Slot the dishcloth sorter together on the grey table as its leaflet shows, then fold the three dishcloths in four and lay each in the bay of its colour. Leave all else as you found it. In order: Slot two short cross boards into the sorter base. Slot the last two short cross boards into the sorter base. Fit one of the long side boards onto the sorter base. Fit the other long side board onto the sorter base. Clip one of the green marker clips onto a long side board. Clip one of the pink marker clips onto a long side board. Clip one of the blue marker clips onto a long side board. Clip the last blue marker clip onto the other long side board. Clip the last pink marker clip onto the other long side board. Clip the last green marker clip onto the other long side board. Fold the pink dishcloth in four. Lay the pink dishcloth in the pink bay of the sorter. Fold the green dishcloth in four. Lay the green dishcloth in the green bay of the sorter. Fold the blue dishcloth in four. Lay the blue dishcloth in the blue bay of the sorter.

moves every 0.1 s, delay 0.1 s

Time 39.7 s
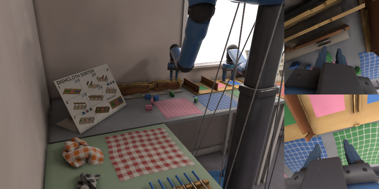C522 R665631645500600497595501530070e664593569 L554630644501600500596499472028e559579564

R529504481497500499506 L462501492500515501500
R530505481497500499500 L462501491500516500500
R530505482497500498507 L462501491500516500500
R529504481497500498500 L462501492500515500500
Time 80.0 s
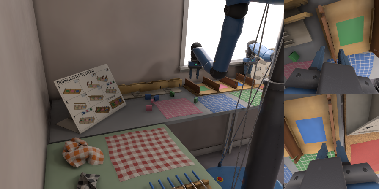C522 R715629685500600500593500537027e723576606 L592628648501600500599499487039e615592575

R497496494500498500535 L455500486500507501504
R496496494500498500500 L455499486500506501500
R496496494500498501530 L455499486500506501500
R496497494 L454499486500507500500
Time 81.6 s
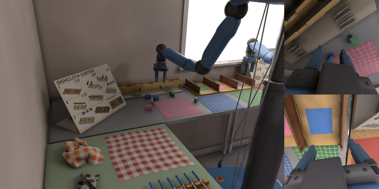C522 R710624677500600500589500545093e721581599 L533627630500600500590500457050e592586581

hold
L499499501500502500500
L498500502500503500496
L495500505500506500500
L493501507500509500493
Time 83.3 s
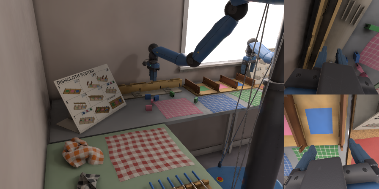C522 R710624677500600500589500545093e721581599 L519629644501600500549499413028e579575593

L492508509500511501500
L493506508500508501500
L495504505500505500500
L497502503500503500500
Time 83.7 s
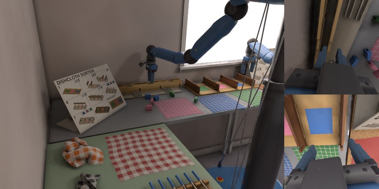C522 R710624677500600500589500545093e721581599 L516633648500600500535500406028e576572596

hold
L500500500
hold
hold
hold
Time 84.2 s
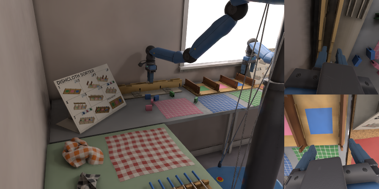C522 R710624677500600500589500545093e721581599 L515633649500600500533500406028e575572597

L500502500
L500505500500501500500
L500510500
L500514500
L500518500
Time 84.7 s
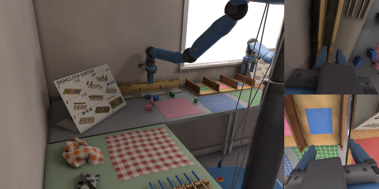C522 R710624677500600500589500545093e721581599 L515637649500600500532499405028e575571597

L500520500
L500517500501500500500
L500513500
L500509499
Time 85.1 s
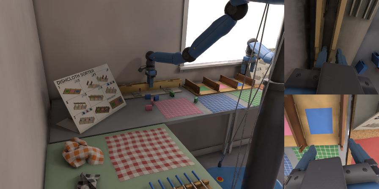C522 R710624677500600500589500545093e721581599 L515645649500600500532500405028e574570598

L500505499
L500502500
hold
hold
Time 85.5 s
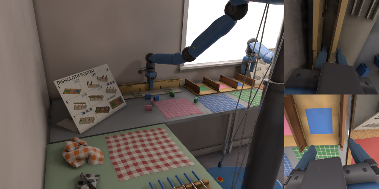C522 R710624677500600500589500545093e721581599 L515647649500600500532500405028e574570598

L500500500500500500472
hold
hold
hold
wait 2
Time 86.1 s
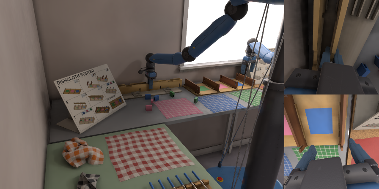C522 R710624677500600500589500545093e721581599 L515647649500600500532500405012e574570598

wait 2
L500495500
L500490500
L500481500
L501474499
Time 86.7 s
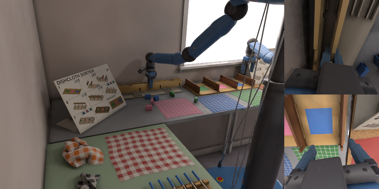C522 R710624677500600500589500545093e721581599 L515644649500600500533500405012e575571597

L504468499
L509465500
L517471502
L525480505
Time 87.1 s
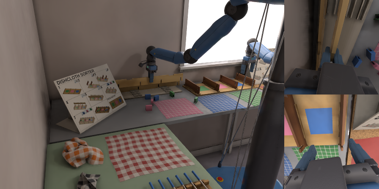C522 R710624677500600500589500545093e721581599 L518630649500600501532501405012e578574595

L531490509
L535497511
L537500512
L536499512
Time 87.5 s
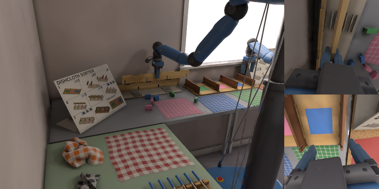C522 R710624677500600500589500545093e721581599 L532627653500600500532500405012e587579594

L536499512500501500500
L536499511
L537499511
L536499512
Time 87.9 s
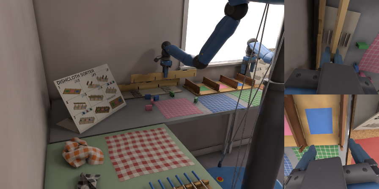C522 R710624677500600500589500545093e721581599 L548627658500600500532500405012e595582594

L536500512
L536499512
L536499512
L536500512
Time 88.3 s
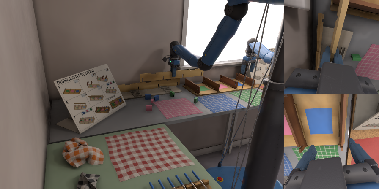C522 R710624677500600500589500545093e721581599 L564627663500600500532500405012e602584594

L536499512
L537499512
L537499512
L536499511
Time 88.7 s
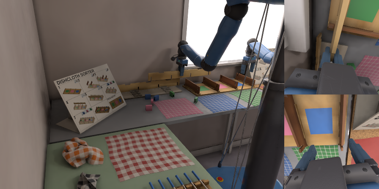C522 R710624677500600500589500545093e721581599 L580627668500600500532500405012e608585595

L536499511
L536499511
L536499512
L536499512
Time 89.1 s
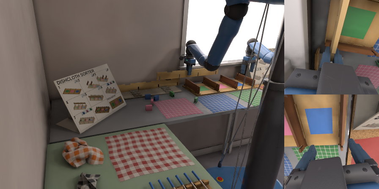C522 R710624677500600500589500545093e721581599 L596627673500600500532500405012e613585597

L536499512
L536499512
L536500513
L536501512
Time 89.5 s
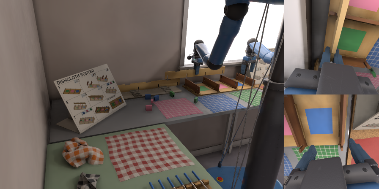C522 R710624677500600500589500545093e721581599 L612627678500600500532500405012e618583601

L536500512
L535500513
L535501513
L536501512
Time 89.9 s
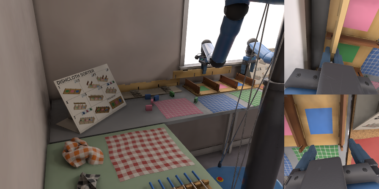C522 R710624677500600500589500545093e721581599 L628628684500600500532500405012e624580606

L536501512
L535500512
L530500511
L523500508
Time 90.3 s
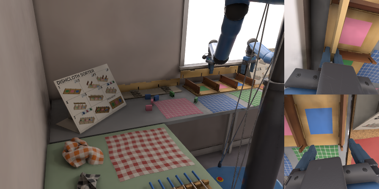C522 R710624677500600500589500545093e721581599 L643629689500600500532500405012e630576611

L515500505
L509499503
hold
hold
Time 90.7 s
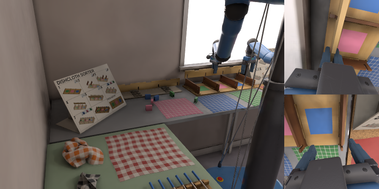C522 R710624677500600500589500545093e721581599 L649629691500600500532500405012e632574613

hold
L500499500
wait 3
L500500500
L500501500
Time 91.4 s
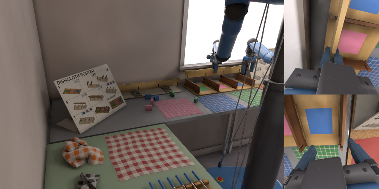C522 R710624677500600500589500545093e721581599 L649629691500600500532500405012e632574613

L500502500
L500503500
L500504500
L500505499
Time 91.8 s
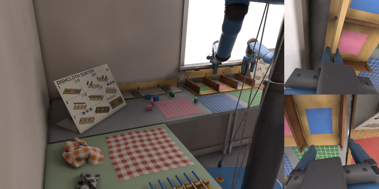C522 R710624677500600500589500545093e721581599 L649631692500600500532500405012e632574613

L500505499
L500505499
L500504500
L500505500
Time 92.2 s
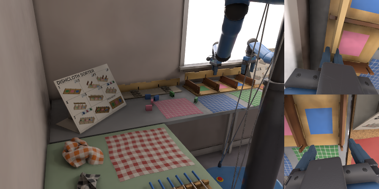C522 R710624677500600500589500545093e721581599 L649633691500600500532500405012e632574613

L500505500
L500504500
L500504499
L500504499
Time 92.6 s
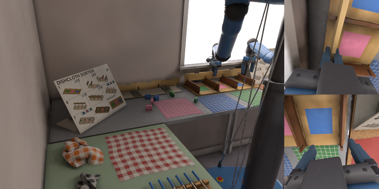C522 R710624677500600500589500545093e721581599 L649636691500600500532500405012e632574613

L500504500
L500502500
hold
L500500500
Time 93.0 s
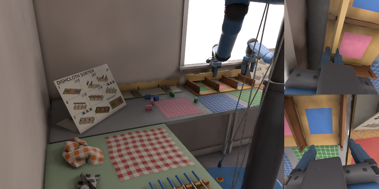C522 R710624677500600500589500545093e721581599 L649637691500600500532500405012e632574613

hold
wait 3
L500499499
L500501499
L500502499
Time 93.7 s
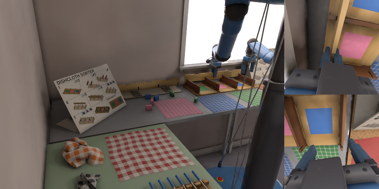C522 R710624677500600500589500545093e721581599 L649638691500600500532500405012e632574613

L500503500
L500504500
L500504500
L500504500
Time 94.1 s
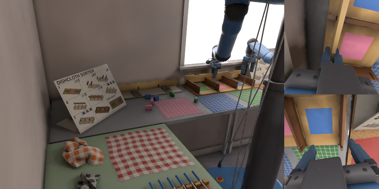C522 R710624677500600500589500545093e721581599 L649640691500600500532500405012e632574613

L500504500
L500504499
L500504499
L500504500
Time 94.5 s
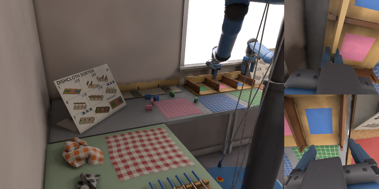C522 R710624677500600500589500545093e721581599 L649642691500600500532500405012e632574614

L500504500
L500503499
L500504499
L500504500
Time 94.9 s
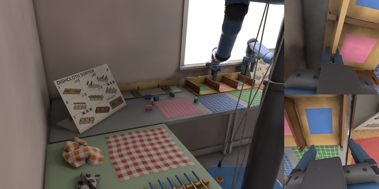C522 R710624677500600500589500545093e721581599 L649644691500600500532500405012e633573614

L500504500
L500504500
L500503499
L500502500
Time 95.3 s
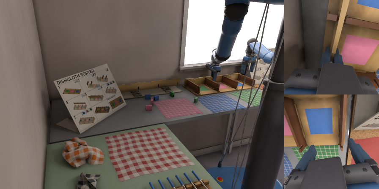C522 R710624677500600500589500545093e721581599 L649646691500600500532500405012e633573614

L500502499
hold
L500502499
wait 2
L500499500500500500500
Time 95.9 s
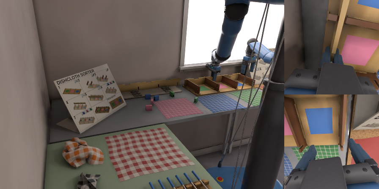C522 R710624677500600500589500545093e721581599 L649646691500600501532500405012e633573614

hold
hold
hold
L500500500500500500515
hold
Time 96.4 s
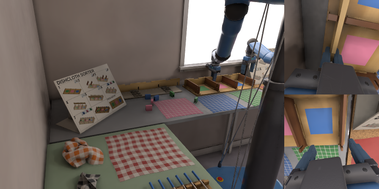C522 R710624677500600500589500545093e721581599 L649646691500600500532500405012e633573614

hold
hold
hold
hold
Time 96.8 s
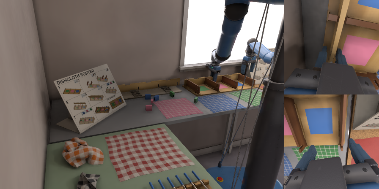C522 R710624677500600500589500545093e721581599 L649647692500600500532500405027e633573614

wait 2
R500500499 L500496499
R501500498 L500490499
R502500496 L500480499
R502500494 L499471498
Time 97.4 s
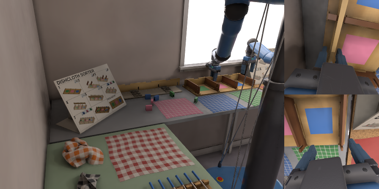C522 R710624676500600500589500545093e721581599 L649642691500600500532500405027e632574613

R502501492 L490471494
R503501492 L480475489
R503501492 L470482484
R502501492 L463489480
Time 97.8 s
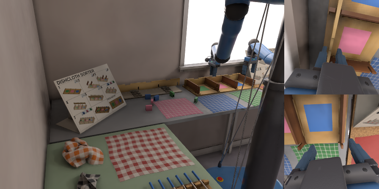C522 R711625673500600500589500545093e722583595 L643632688500600501532501405027e628578608

R502501491 L460492480499500501500
R503501491 L459493481
R503501492 L458496483500500501500
R503501492 L457499485501500501500
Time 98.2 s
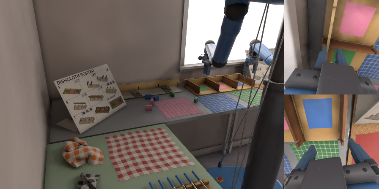C522 R712625670500600500589500545093e723585592 L626628680500600500532501405027e621583600

R503501492 L457500487502500501500
R503501492 L457501487501499501503
R503501492 L456501486501499501500
R503502492 L456500486502500501500
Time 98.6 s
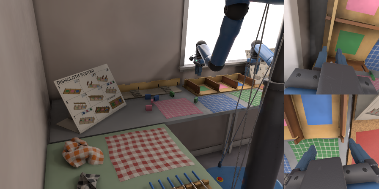C522 R714626666500600500589500545093e724586589 L607628674499600503532503405027e615586594

R503502491 L457500486
R503501491 L457499487501500501500
R503501492500499500500 L457499487501500501500
R503501492 L457500487502500501500
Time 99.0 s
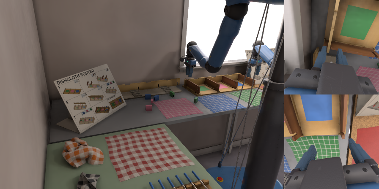C522 R715626663500600500589500545093e724588585 L587628669498600505532505405030e610587590

R503501492 L457500487
R503501492 L457500486501500501503
R503501491 L457500486501499501500
R503501492 L457499487502499501500
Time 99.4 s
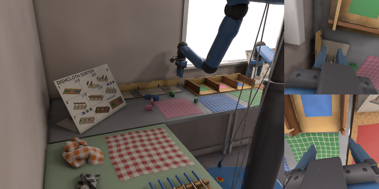C522 R716627659500600500589500546093e725589582 L568628663498600507532508406030e604587589

R503502492 L457499487
R502502492 L457500487501500502500
R502501492 L457500487502500502500
R503501492 L456500487
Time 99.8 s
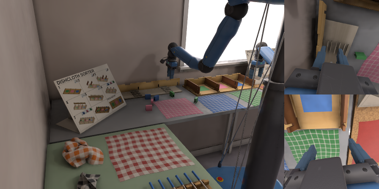C522 R717628656500600500589500546093e725590578 L549628657496599510532510406033e597585588

R503501491 L456502491
R503501492 L457504496
R503501492 L456506499
R503502492 L457507500
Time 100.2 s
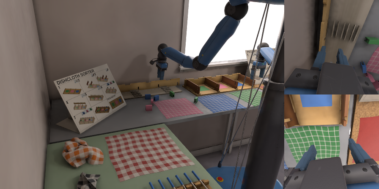C522 R719628652500600500589500546093e726591575 L530630654496599511532511406033e586580592

R502501493 L464507500
R502500495 L472505500
R502500496 L481503500
L489501500
